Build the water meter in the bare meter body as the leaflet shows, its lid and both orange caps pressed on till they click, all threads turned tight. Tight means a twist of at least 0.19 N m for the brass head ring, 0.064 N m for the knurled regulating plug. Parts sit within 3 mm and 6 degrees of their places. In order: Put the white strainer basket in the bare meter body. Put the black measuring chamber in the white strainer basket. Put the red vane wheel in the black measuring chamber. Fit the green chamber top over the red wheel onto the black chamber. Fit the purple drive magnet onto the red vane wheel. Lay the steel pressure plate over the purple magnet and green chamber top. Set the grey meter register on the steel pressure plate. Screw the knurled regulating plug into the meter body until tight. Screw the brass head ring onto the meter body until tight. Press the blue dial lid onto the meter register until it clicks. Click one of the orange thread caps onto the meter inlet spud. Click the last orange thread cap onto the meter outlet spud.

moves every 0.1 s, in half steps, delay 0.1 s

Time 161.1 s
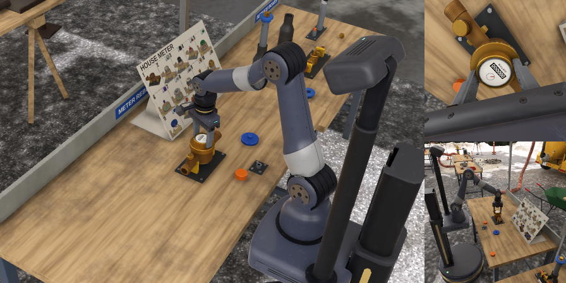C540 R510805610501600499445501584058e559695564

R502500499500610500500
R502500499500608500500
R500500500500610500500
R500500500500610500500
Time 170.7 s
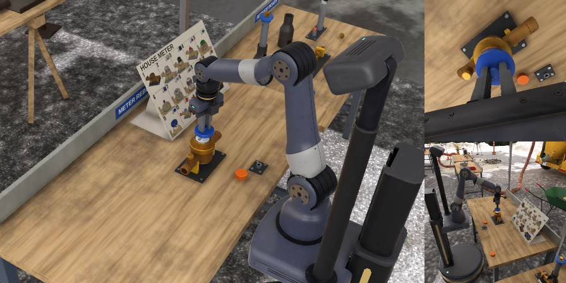C540 R511793611500600500574499567016e564692560

hold
hold
hold
R501508502
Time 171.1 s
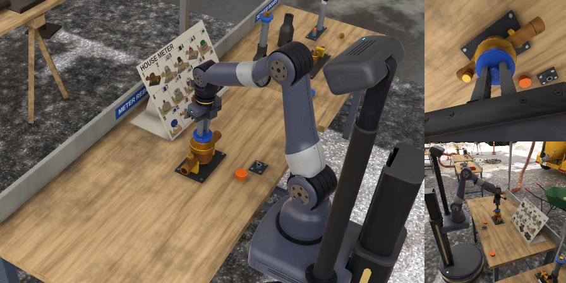C540 R510796610500600500573500568016e563692561

R501516502
R501518502
R502516499
R502516499
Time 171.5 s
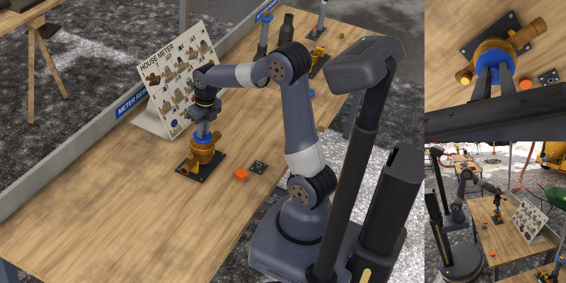C540 R510799611500600500573500568016e562693562

R500518500
R501524502
R501528502
R501530502
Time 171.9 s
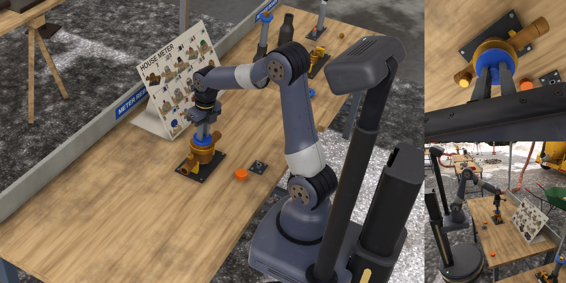C540 R510800610500600500573500568016e561693563

hold
hold
R501518502
R501508502
R501500502
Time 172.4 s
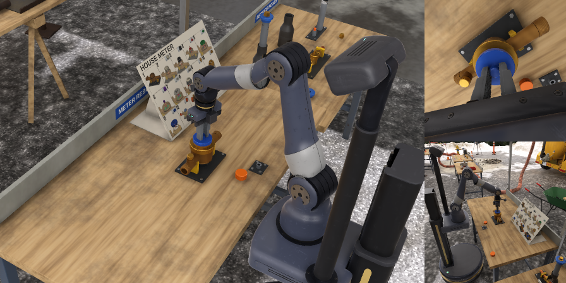C540 R510800610500600500573500568016e561693562

R501496502
hold
hold
R501496502500498500512
hold
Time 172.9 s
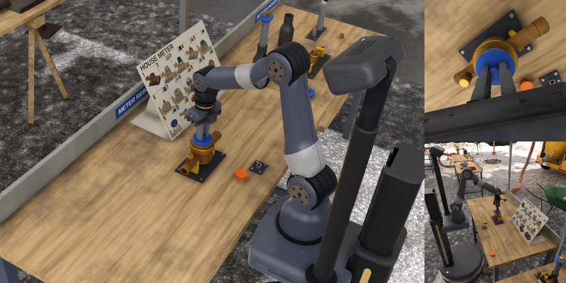C540 R510800610500600500573500568016e561693562

hold
hold
hold
hold
R503476497501498502500
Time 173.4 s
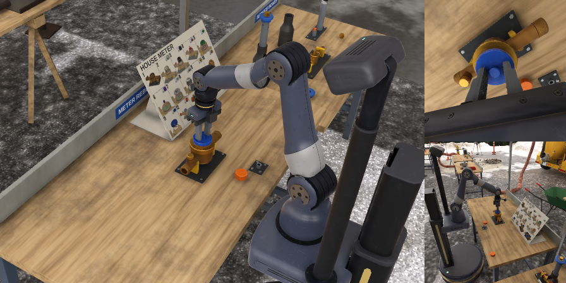C540 R510800611500600500573500569028e561693562

R510458497503494503500
R524464491509484508500
R537482488513476513532
R544494485514472517500
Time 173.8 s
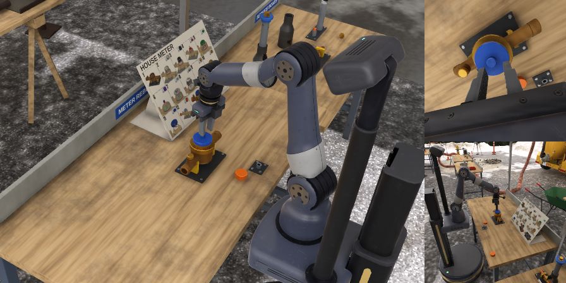C540 R514794609495600505566500575029e566690558

R541506484512470518500
R543514483512468518500
R541522484511470517500
R540528483510470518500
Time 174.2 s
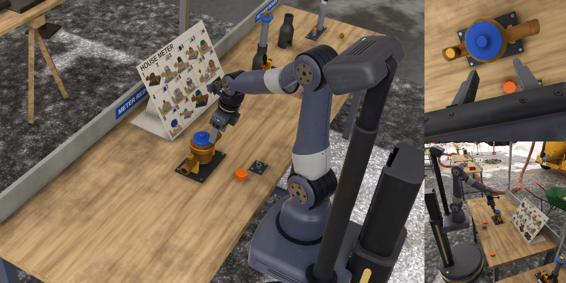C540 R523795606479597511548500588060e578687549

R540532483508470519500
R540532483506470521500
R542534481506470521500
R543534480506468521500
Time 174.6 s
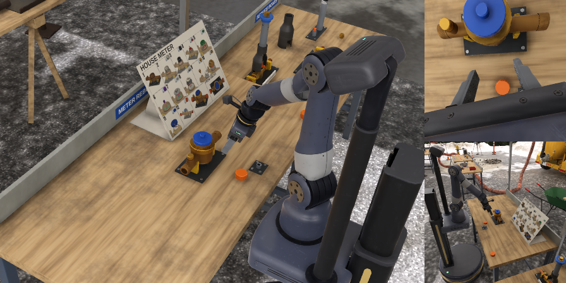C540 R532802602462592510527501596060e582686546

R540534480506468521500
R539540481504470520500
R534546482502474519500
R522548489502482512500
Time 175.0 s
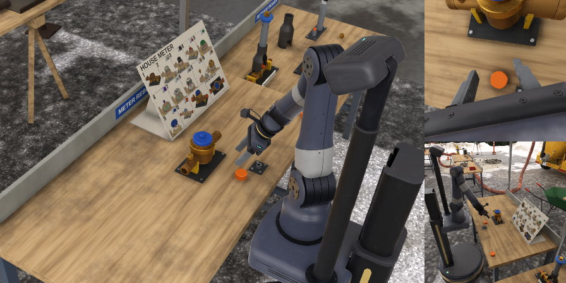C540 R541811597447585502505500600060e583687553

R507546496501492504500
R502530499
hold
hold
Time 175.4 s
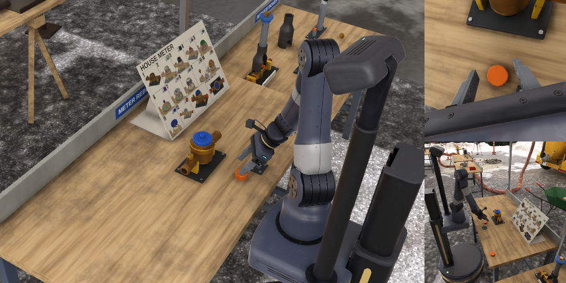C540 R543819596443582500500500600060e582691567

hold
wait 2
R498500501
hold
hold
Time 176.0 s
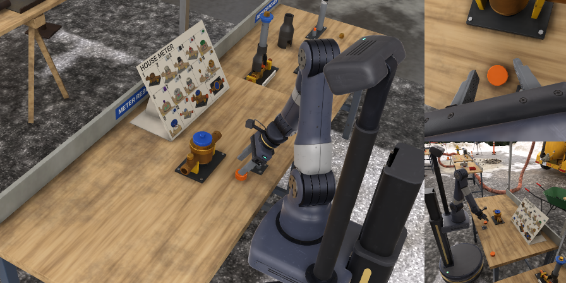C540 R543818596444583500499500600060e582691567

hold
R503512497
R505524496
R503530497
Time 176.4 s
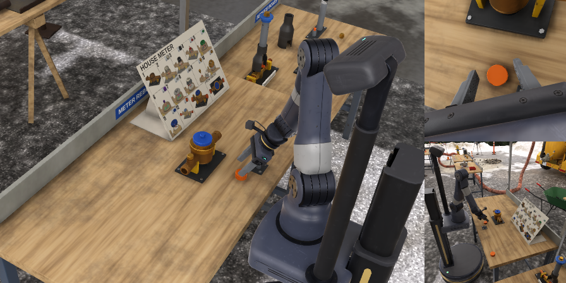C540 R543820596444583500499500600060e582691568

R503532497
R502530499
R502524499
R500514500
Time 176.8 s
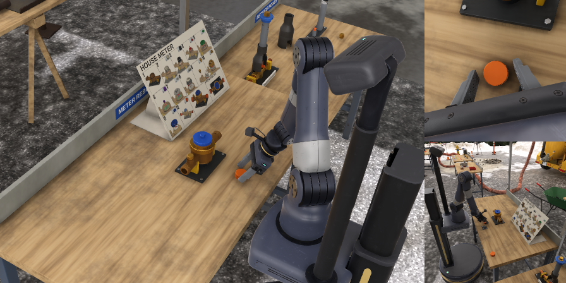C540 R543827596444583499499500600060e580695577

hold
hold
R502498499500500500460
R502498499500500500460
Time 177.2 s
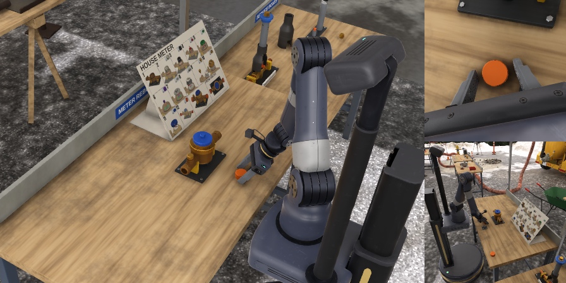C540 R543828596444583500499500600060e580697579

R500500500500500500460
R500500500500500500460
R500500500500500500460
hold
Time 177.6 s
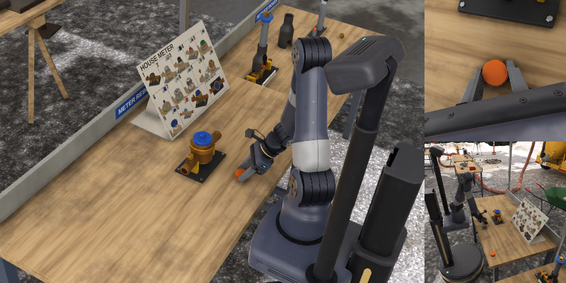C540 R543828596444583500499500600039e580696579

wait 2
R499474498
R499448498
R493424495501494494500
R485414491500490487500
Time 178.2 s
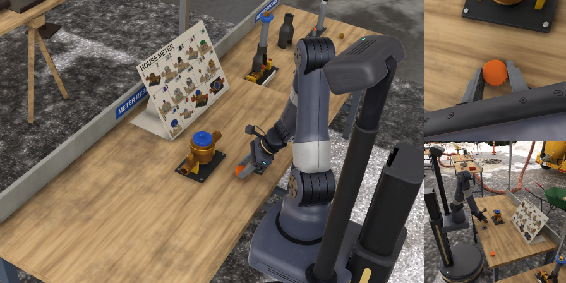C540 R543822596444583500499500600038e581693572

R479434486501486479500
R472462484502482470500
R467478485503480469500
R467486485505480468500
